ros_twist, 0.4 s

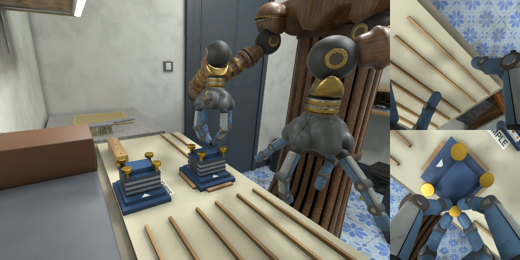R 582 78 127, 6 7 -100, 0 -100 -7, 20, tips 0 -21 178, 20 -1 178, 1 19 177, -19 0 177. L 531 409 115, 0 0 -100, -100 -6 0, 88, tips 0 54 179, 146 0 158, 0 -54 179, -146 0 157. Camera 951 688 391, -42 -85 -31, -90 44 2

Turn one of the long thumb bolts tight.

right_twist: {linear: {x: -0.001, y: -0.002, z: 0.006}, angular: {x: -0.02, y: -0.01, z: 0.12}}
right_gripper: {position: 0.023}
right_thumb: {thumb_x: 0.000, thumb_y: -0.016, thumb_z: 0.007}
right_index: {index_x: 0.023, index_y: -0.002, index_z: 0.010}
right_middle: {middle_x: 0.002, middle_y: 0.015, middle_z: 0.005}
right_ring: {ring_x: -0.019, ring_y: 0.003, ring_z: 0.008}
left_twist: {linear: {x: 0.000, y: 0.000, z: 0.000}, angular: {x: 0.00, y: 0.00, z: 0.00}}
left_gripper: {position: 0.088}
left_thumb: {thumb_x: 0.000, thumb_y: 0.000, thumb_z: 0.000}
left_index: {index_x: 0.000, index_y: 0.000, index_z: 0.000}
left_middle: {middle_x: 0.000, middle_y: 0.000, middle_z: 0.000}
left_ring: {ring_x: 0.000, ring_y: 0.000, ring_z: 0.000}
